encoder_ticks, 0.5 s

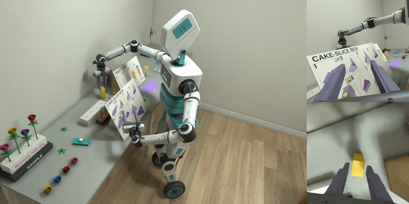R joints 99 49 -113 71 -79 77 85, 549 -381 114, 0 0 -100, -91 -42 0, 43. L joints 65 65 -95 92 6 65 -122, 422 137 223, 0 -100 7, -100 0 0, 64. Torso joints 387. Base. Camera 691 1330 1175, -28 -77 -57, -96 27 10
3175,2602,762,2859,1147,2922,3021,43,2783,2786,971,3095,2115,2789,658,64,387,0,0,2048

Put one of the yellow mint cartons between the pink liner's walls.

3170,2603,764,2853,1152,2920,3014,29,2783,2786,971,3094,2115,2789,658,64,387,0,0,2048
